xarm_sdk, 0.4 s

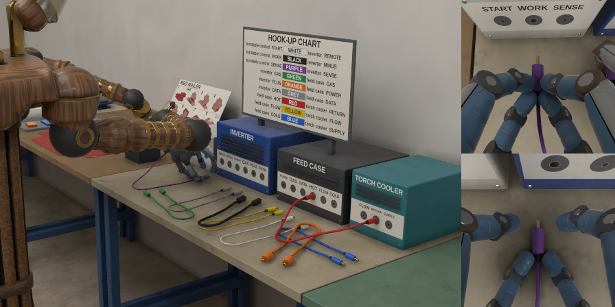R 816 233 30, 58 1 -82, -58 -71 -41, 50, tips 0 -42 179, 42 0 179, -5 27 180, -26 5 180. L 778 372 103, 63 -1 -77, 53 -72 44, 9, tips 0 18 179, 18 -1 179, 4 -11 173, -10 4 173. Base. Camera -653 -1921 821, 58 77 -26, 80 -60 1
right.set_servo_cartesian([815.6, 233.1, 30.3, -153.3, -23.8, -50.6])
right.set_gripper_position(216)
right.move_thumb(0.0, -42.3, 179.1)
right.move_index(42.0, -0.3, 179.0)
right.move_middle(-4.9, 27.0, 179.9)
right.move_ring(-26.2, 5.0, 180.2)
left.set_servo_cartesian([777.7, 371.6, 102.8, 150.2, -26.9, 51.1])
left.set_gripper_position(38)
left.move_thumb(0.0, 17.6, 179.0)
left.move_index(17.8, -0.8, 178.8)
left.move_middle(4.2, -10.8, 173.0)
left.move_ring(-10.1, 4.0, 172.9)
base.move(0.0, 0.0, 0.0)

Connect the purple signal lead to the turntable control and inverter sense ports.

right.set_servo_cartesian([815.4, 233.1, 17.4, -153.6, -23.8, -50.5])
right.set_gripper_position(192)
right.move_thumb(0.0, -42.0, 178.3)
right.move_index(42.3, -0.3, 179.1)
right.move_middle(8.9, 22.7, 177.3)
right.move_ring(-25.9, -8.8, 177.3)
left.set_servo_cartesian([778.3, 372.0, 102.3, 150.3, -26.9, 51.1])
left.set_gripper_position(0)
left.move_thumb(0.0, 14.7, 177.6)
left.move_index(12.4, -0.8, 176.1)
left.move_middle(-1.6, -1.7, 167.2)
left.move_ring(0.0, -1.9, 166.1)
base.move(-0.1, -0.1, 0.0)
